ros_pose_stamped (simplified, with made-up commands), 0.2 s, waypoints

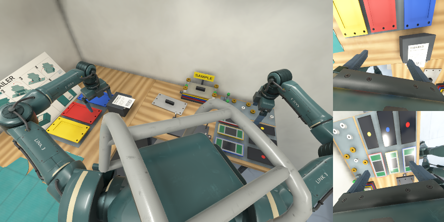R 503 -368 1051, 1 -2 -100, -98 19 -1, 110. L 503 402 1010, 0 0 -100, 84 -55 0, 110. Base. Camera -32 15 1654, 63 5 -77, 11 -99 2
right_pose: {position: {x: 0.5033, y: -0.3682, z: 1.0515}, orientation: {x: 0.636, y: -0.772, z: 0.011, w: 0.004}}
right_gripper: {position: 0.1100}
left_pose: {position: {x: 0.5027, y: 0.4022, z: 1.0102}, orientation: {x: 0.880, y: 0.475, z: -0.001, w: 0.002}}
left_gripper: {position: 0.1100}
base: {forward: 0.0000, left: 0.0000, turn_left: 0.000}

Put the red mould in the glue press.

right_pose: {position: {x: 0.5033, y: -0.3682, z: 1.0512}, orientation: {x: 0.636, y: -0.772, z: 0.012, w: 0.004}}
left_pose: {position: {x: 0.5126, y: 0.4839, z: 0.9513}, orientation: {x: 0.827, y: 0.562, z: 0.001, w: 0.000}}
base: {forward: 0.0005, left: -0.0002, turn_left: -0.001}
